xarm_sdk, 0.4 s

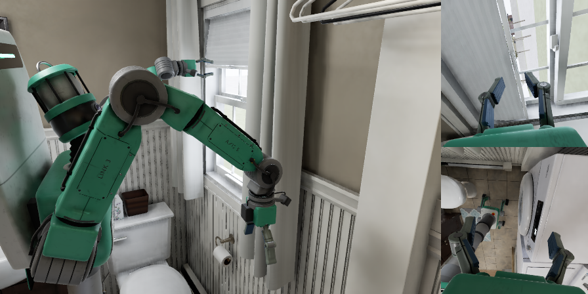R 468 -278 1255, 0 0 -100, 0 -100 0, 116. L 560 469 1688, 99 17 0, 0 0 -100, 40. Base. Camera 156 -893 1723, 30 91 -28, 95 -31 1
right.set_servo_cartesian([467.5, -277.7, 1254.6, -179.9, 0.1, 0.0])
right.set_gripper_position(850)
left.set_servo_cartesian([559.7, 468.6, 1687.9, -89.8, 0.0, -80.2])
left.set_gripper_position(292)
base.move(0.0, 0.0, 0.0)

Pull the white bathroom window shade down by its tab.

right.set_servo_cartesian([469.1, -277.8, 1253.9, -179.9, 0.1, 0.0])
left.set_servo_cartesian([545.9, 465.6, 1687.3, -90.2, 0.2, -80.2])
base.move(-0.3, 0.1, 0.0)
